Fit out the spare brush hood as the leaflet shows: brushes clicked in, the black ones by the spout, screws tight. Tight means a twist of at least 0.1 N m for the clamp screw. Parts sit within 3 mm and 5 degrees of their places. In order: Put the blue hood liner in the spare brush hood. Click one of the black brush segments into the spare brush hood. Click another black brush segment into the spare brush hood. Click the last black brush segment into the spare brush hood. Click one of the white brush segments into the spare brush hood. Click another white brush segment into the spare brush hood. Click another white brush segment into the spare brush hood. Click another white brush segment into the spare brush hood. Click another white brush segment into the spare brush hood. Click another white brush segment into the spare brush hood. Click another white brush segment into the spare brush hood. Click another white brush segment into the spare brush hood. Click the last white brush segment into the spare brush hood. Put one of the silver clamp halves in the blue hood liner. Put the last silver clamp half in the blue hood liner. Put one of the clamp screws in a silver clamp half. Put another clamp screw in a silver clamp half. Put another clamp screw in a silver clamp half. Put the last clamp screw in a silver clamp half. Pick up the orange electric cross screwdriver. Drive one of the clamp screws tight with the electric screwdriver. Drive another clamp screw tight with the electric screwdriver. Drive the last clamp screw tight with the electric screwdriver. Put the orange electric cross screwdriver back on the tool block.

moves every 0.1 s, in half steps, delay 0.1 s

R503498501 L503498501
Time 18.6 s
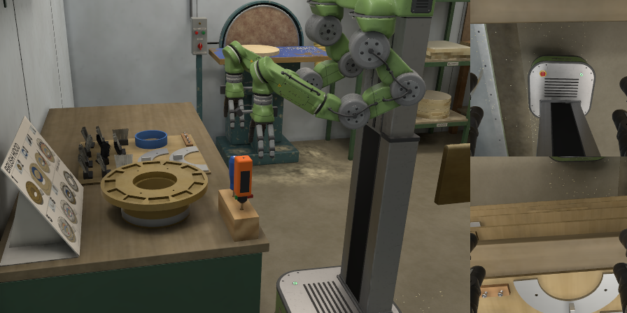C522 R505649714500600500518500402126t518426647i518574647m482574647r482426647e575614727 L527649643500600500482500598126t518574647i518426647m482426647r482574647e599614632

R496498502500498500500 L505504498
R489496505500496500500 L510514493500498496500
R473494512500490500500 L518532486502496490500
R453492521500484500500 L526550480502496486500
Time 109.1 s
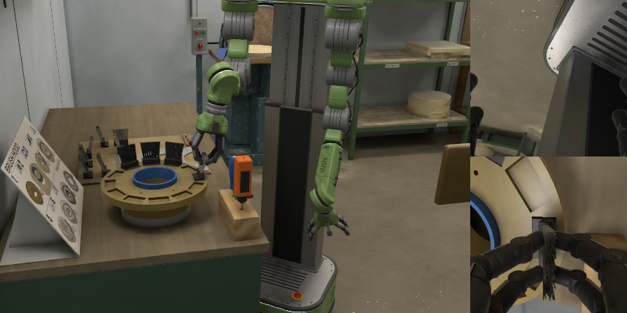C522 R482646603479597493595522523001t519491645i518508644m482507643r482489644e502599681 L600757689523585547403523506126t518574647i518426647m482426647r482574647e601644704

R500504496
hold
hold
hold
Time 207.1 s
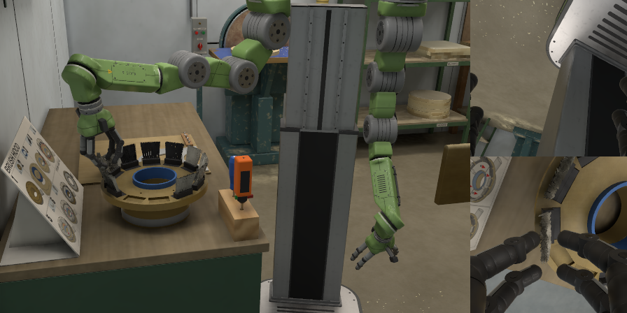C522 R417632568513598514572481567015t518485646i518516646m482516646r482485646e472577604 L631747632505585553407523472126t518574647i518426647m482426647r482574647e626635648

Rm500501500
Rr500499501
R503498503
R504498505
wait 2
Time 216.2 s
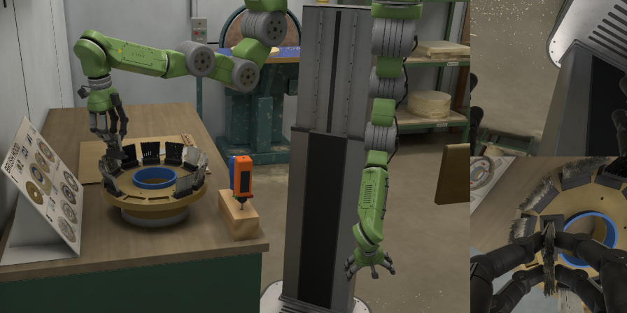C522 R422621578510599508548488587002t518493645i518510646m482510646r482492646e477573616 L620747609523585548403523506126t518574647i518426647m482426647r482574647e621635625

R559528426497474499500
R545536449499482498500
R527534468499490498500
R512528484
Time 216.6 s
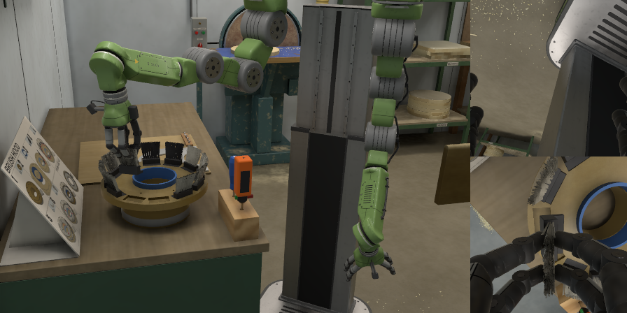C522 R434626562510599510530488595002t518493645i518510646m482510646r482492646e482576609 L620747609523585548403523506126t518574647i518426647m482426647r482574647e621635625

R506518493
R503508497t500527483i500459470m500459470r500539472
hold
R501500497500498500500
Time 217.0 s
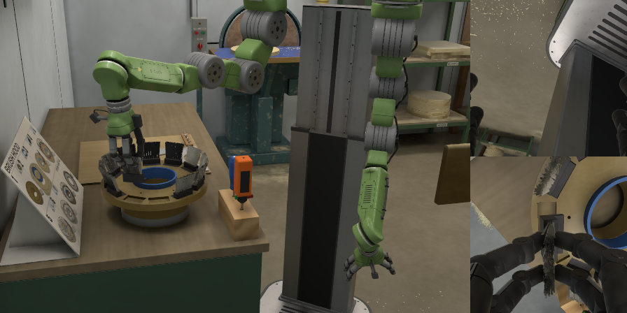C522 R436630560510599509528488595002t518493645i518510646m482510646r482492646e483579608 L620747609523585548403523506126t518574647i518426647m482426647r482574647e621635625

hold
hold
R497518497497500499500
R495536498497500497500
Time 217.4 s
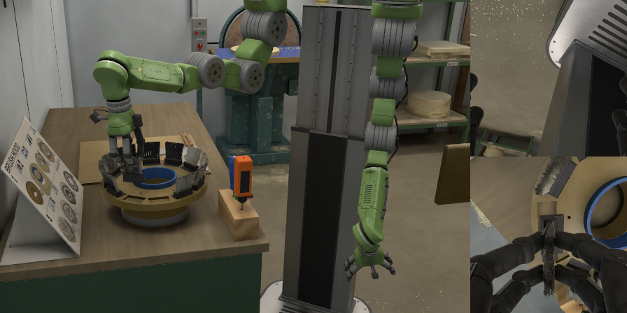C522 R436630560510599509527488596002t518493645i518510646m482510646r482492646e483579608 L620747609523585548403523506126t518574647i518426647m482426647r482574647e621635625

R497544497498500496500
R498540496499500498500
R501536497
R501532497
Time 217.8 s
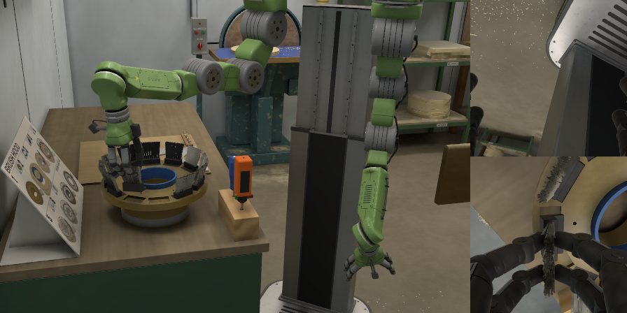C522 R435638560512599508527489596002t518493645i518510646m482510646r482492646e482584608 L620747609523585548403523506126t518574647i518426647m482426647r482574647e621635625

R501524497
R500520500
R497512503
R494510507
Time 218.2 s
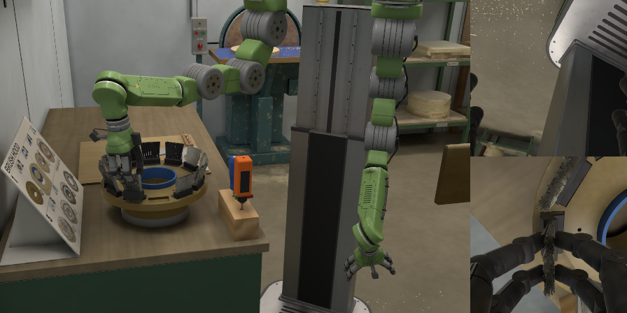C522 R435643560512599508527489596002t518493645i518510646m482510646r482492646e482588609 L620747609523585548403523506126t518574647i518426647m482426647r482574647e621635625

R497508499508500503500
R501510488518500505500
R503512483521500504500
R503514481521500502500
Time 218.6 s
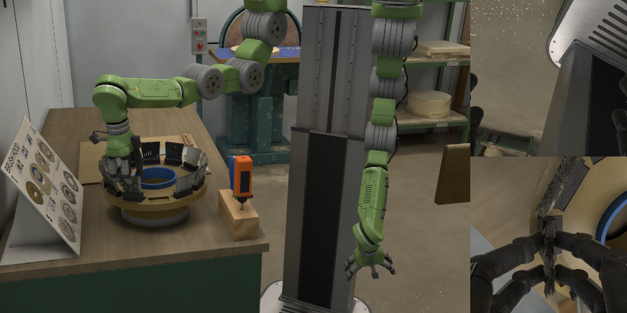C522 R434644561510599513527485595002t518493645i518510646m482510646r482492645e482586606 L620747609523585548403523506126t518574647i518426647m482426647r482574647e621635625

R501518488
R502524495505500502500
R502532499
R502540499
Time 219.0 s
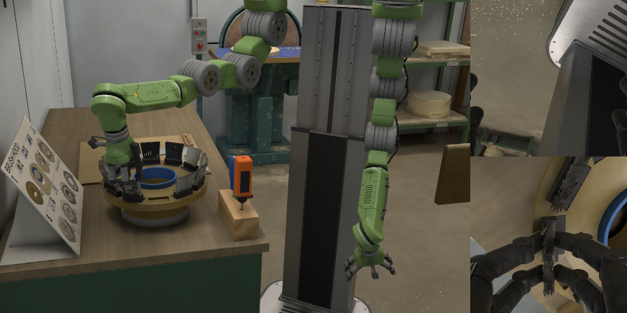C522 R434646559509597522528476593002t518493645i518510645m482510645r482492645e480583601 L620747609523585548403523506126t518574647i518426647m482426647r482574647e621635625

R500540500t500528482i500460472m500460472r500540471
hold
hold
R499516503
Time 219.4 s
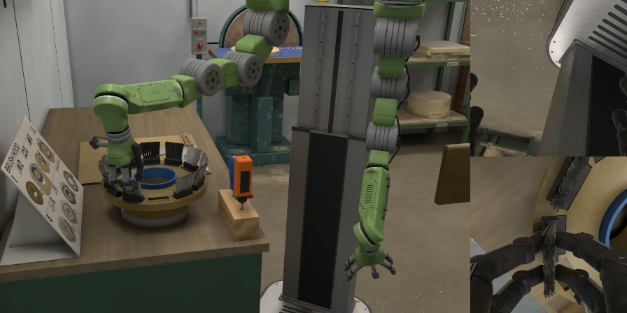C522 R435646558508597522528477593001t518494645i518511645m482510645r482493645e480583600 L620747609523585548403523506126t518574647i518426647m482426647r482574647e621635624

R501498502
R500496500
R501496502
hold
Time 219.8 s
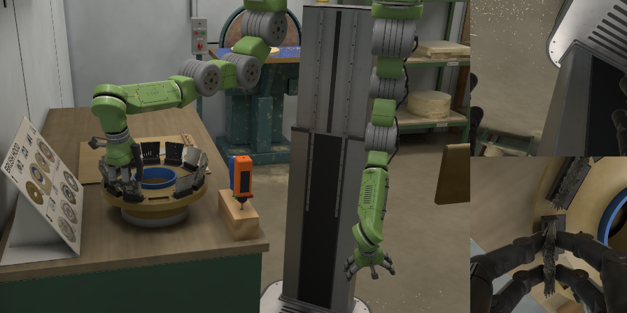C522 R435646558510597523528475593001t518493645i518511645m482510646r482493645e480583601 L620747609523585548403523506126t518574647i518426647m482426647r482574647e621635625

R500496500
Rt500522487i500468481m500468480r500532479
R500498500t500508497i500488495m500488495r500512495
Rt500499500i500500501m500501500r500500501
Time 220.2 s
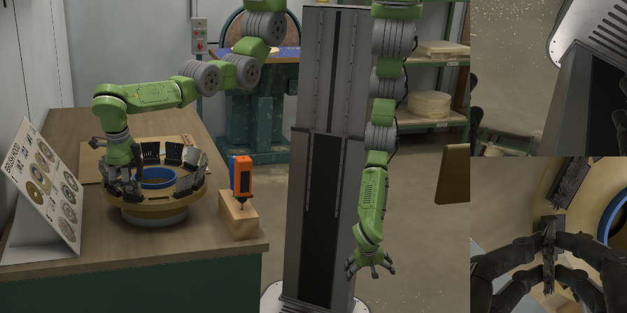C522 R435646558509597523528476593002t518493645i518511645m482510646r482492646e481583601 L620747609523585548403523506126t518574647i518426647m482426647r482574647e621635625

R500500500t500499500i500501500r500499500
Rt500499499i500502499m500502499r500499499
Rt500499499i500502499m500502500r500499499
Rt500496499i500505500m500504500r500496499
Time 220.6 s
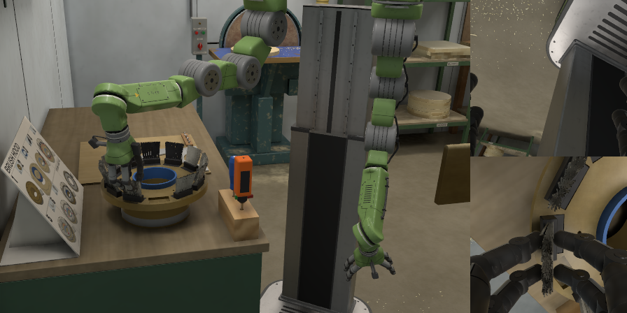C522 R435646559509597523528476593007t518489646i518512646m482512645r482488647e481583601 L620747609523585548403523506126t518574647i518426647m482426647r482574647e621635625

Rt500495500m500504501r500494500
Rt500495501i500503501
R500496496
R499488494m500502500r500499500
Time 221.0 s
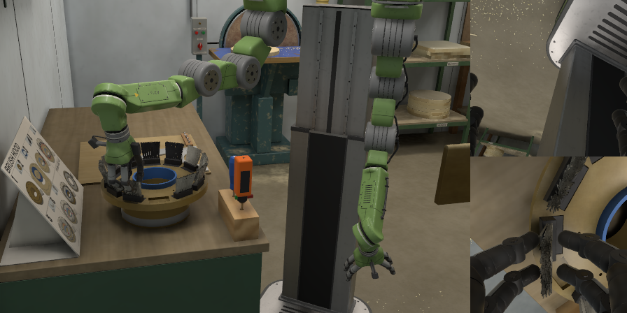C522 R435646559509597523528476593017t518484646i518517646m482516646r482483646e481583601 L620747609523585548403523506126t518574647i518426647m482426647r482574647e621635625

R499472492
R498458496m500501500
R494448511497498499500
R489446534495494498500e498490536
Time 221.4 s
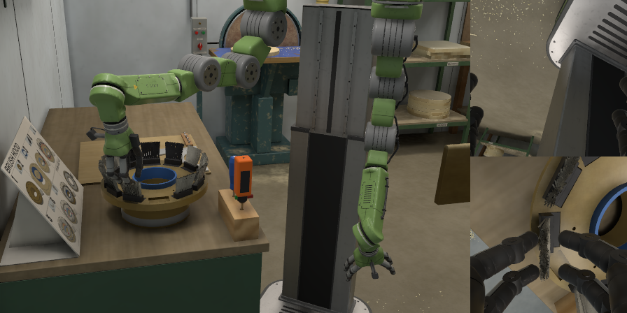C522 R434639559509597522527476593018t518483646i518517646m482517646r482483646e480579601 L620747609523585548403523506126t518574647i518426647m482426647r482574647e621635625

R481454561490492498500e501508556
R475470586488488499500e505512575 Le502498499
R469488608486486498500
R465504623484484498500
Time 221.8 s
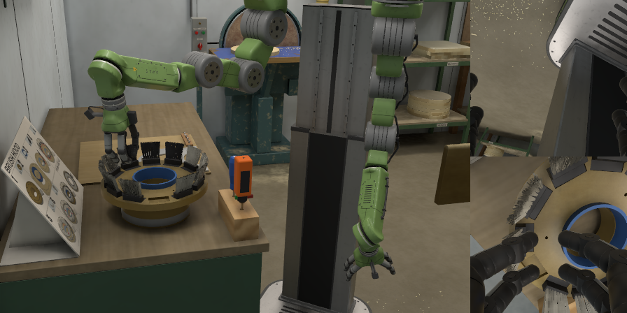C522 R429630573508599514520484597018t518483646i518517646m482517646r482483646e482579611 L620747609523585548403523506126t518574647i518426647m482426647r482574647e621634624

R463514628482484499500
R462518631482482499500
R463518628485482500500
R465518627485484500500
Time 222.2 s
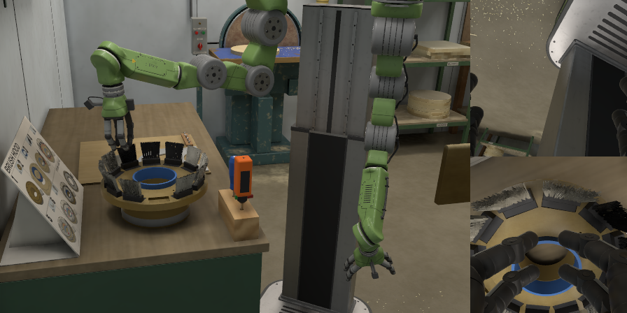C522 R421632601507600501508499600018t518483646i518517646m482517646r482483646e484585631 L620747609523585548403523506126t518574647i518426647m482426647r482574647e621634625

R467524627484484503500
R469530626484484503500
R472540624484484503500
R477548620485484505500
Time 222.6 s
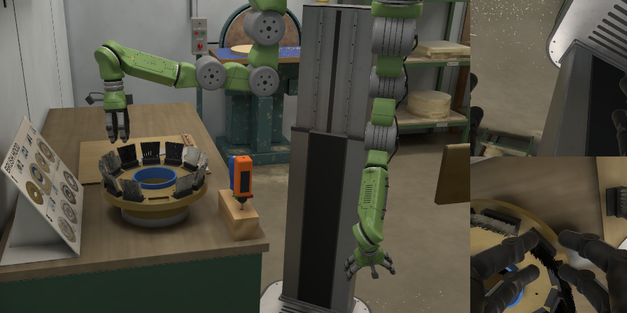C522 R414637628506599489496512599018t518483646i518517646m482517646r482483646e485589645 L620747609523585548403523506126t518574647i518426647m482426647r482574647e621634624

R483560613486486504500
R487566604488488503500
R490562586489490505500
R495552568492492506500
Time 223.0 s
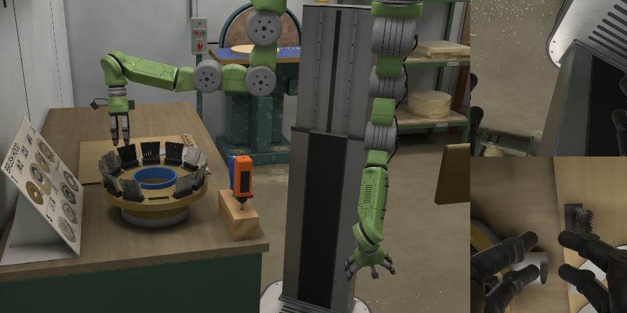C522 R410650652506597478486523596018t518483646i518517646m482517646r482483646e484594657 L620747609523585548403523506126t518574647i518426647m482426647r482574647e621634624

R498536545495494504500
R500520524
R501510508
R502504499500500500500
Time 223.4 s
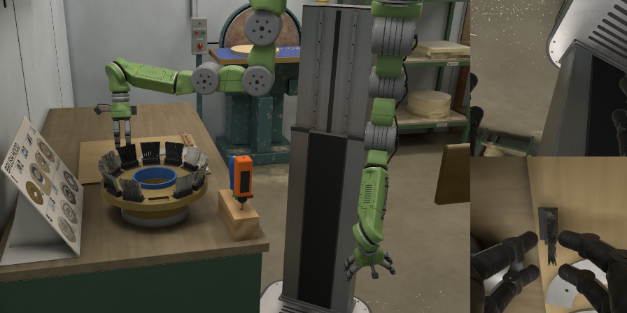C522 R409657661505597475482526595018t518483646i518517646m482517646r482483646e483597662 L620747609523585548403523506126t518574647i518426647m482426647r482574647e621634624

hold
hold
hold
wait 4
R499514494
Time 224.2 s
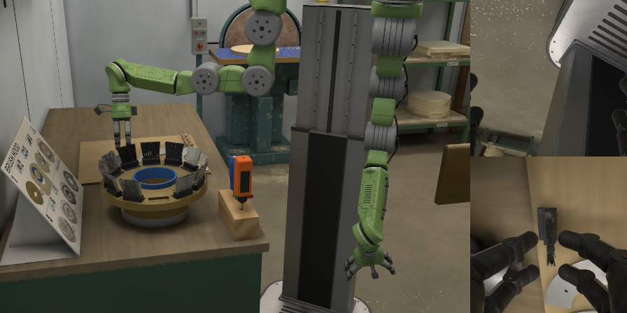C522 R409657661505597474482526595018t518483646i518517646m482517646r482483646e483597662 L620747609523585548403523506126t518574647i518426647m482426647r482574647e621634624

R500528491
R503538488
R502544486
R503538488
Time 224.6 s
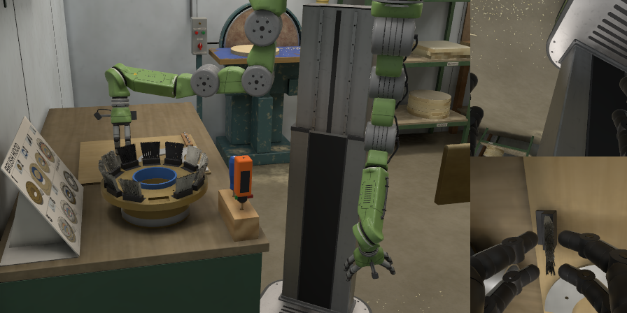C522 R409662659505597474482526595018t518483646i518517646m482517646r482483646e483600662 L620747609523585548403523506126t518574647i518426647m482426647r482574647e621634624

R502524490
hold
hold
hold
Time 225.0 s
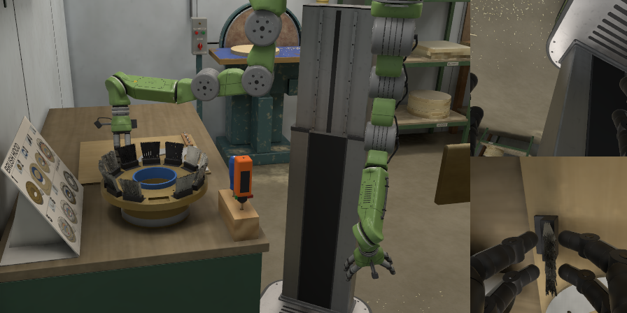C522 R409668658505597474482526595018t518483646i518517646m482517646r482483646e483602661 L620747609523585548403523506126t518574647i518426647m482426647r482574647e621634624

Rt500504500i500496500m500496500r500504500
hold
Rt500504500i500496500m500496500r500504500
Rt500504500i500495500m500496500r500505500
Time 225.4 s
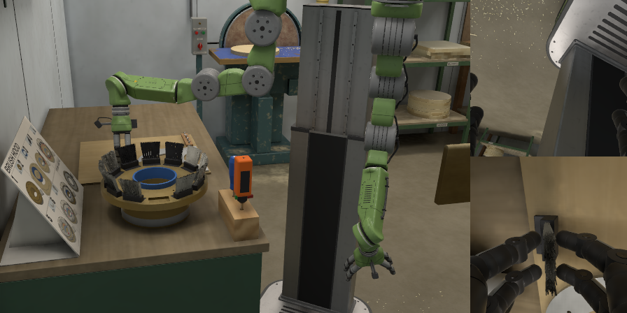C522 R409668658505597474482526595011t518487646i518514646m482514646r482486646e483602661 L620747609523585548403523506126t518574647i518426647m482426647r482574647e621634624

Rt500504500m500496500
Rt500504500i500495500m500496500r500505500
Rt500499500i500500499m500498500r500505500
Rt500506497i500490496m500491496r500509496
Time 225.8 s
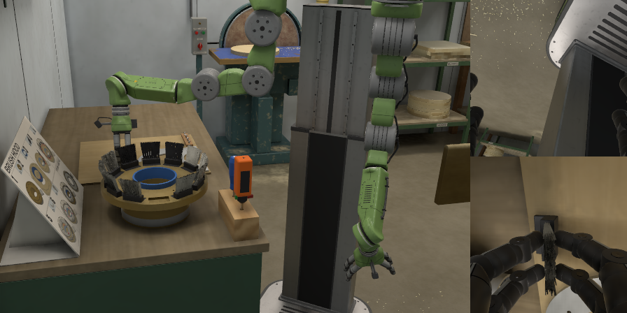C522 R409668658505597474482526595006t518489647i518511647m482511647r482489647e483602661 L620747609523585548403523506126t518574647i518426647m482426647r482574647e621634624

Rt500518491i500474486m500474486r500525486
Rt500529483i500461474m500461473r500538473
R500496496t500530481i500459470m500459470r500540470
R499490494502504499500r500539471
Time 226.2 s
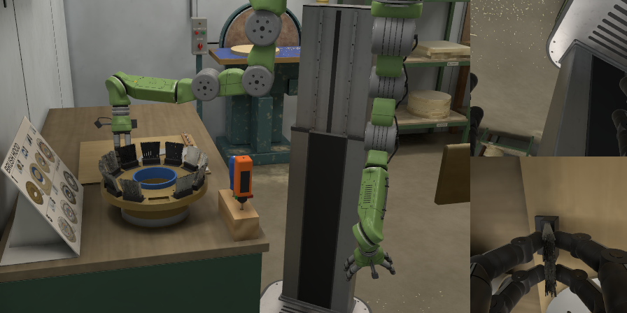C522 R409668658505597474482526595002t518491646i518509646m482509646r482491646e483602661 L620747609523585548403523506126t518574647i518426647m482426647r482574647e621634624

R493476484504512498500m500460471
R484460470505522496500
R473444451506534493500t500528482
R463432431507548490500
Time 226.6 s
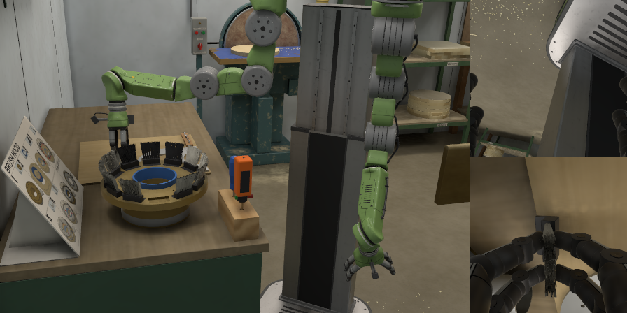C522 R406661654504597476494524597002t518492646i518509646m482509645r482492645e482601660 L620747609523585548403523506126t518574647i518426647m482426647r482574647e621634624

R458424416509560490500
R458424405510568489500
R462426396510572489500
R471428390509574491500
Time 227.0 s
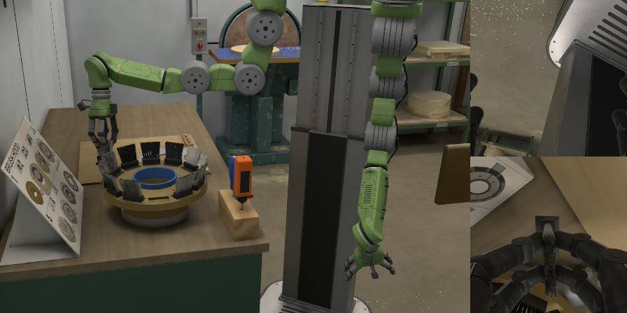C522 R397646636503598481539516591002t518492646i518509646m482509645r482492645e474594653 L620747609523585548403523506126t518574647i518426647m482426647r482574647e621634624

R485432388510576493500
R500436386510578493500
R516440388508578494500
R532448391507578497500
